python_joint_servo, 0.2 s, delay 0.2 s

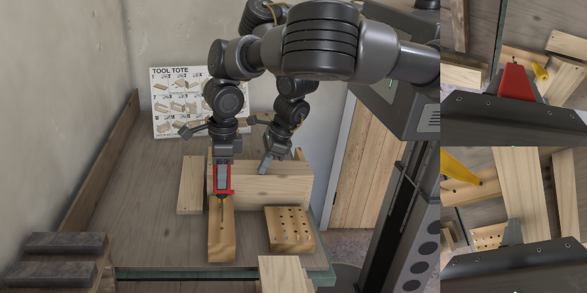R joints 96 -13 -116 109 -72 -18 33, 422 26 168, 31 -1 -95, -4 -100 0, 0. L joints 107 21 -118 96 -67 13 -16, 549 182 254, 1 0 -100, -1 -100 0, 42. Torso joints 839. Base. Camera 585 860 741, -4 -86 -51, -100 4 1
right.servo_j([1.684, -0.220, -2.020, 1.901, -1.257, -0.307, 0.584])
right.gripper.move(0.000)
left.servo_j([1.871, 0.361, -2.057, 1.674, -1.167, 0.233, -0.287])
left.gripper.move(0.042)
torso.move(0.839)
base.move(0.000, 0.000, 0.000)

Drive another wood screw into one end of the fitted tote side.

right.servo_j([1.698, -0.209, -2.008, 1.922, -1.259, -0.304, 0.592])
right.gripper.move(0.040)
left.servo_j([1.874, 0.359, -2.045, 1.713, -1.172, 0.223, -0.258])
left.gripper.move(0.032)
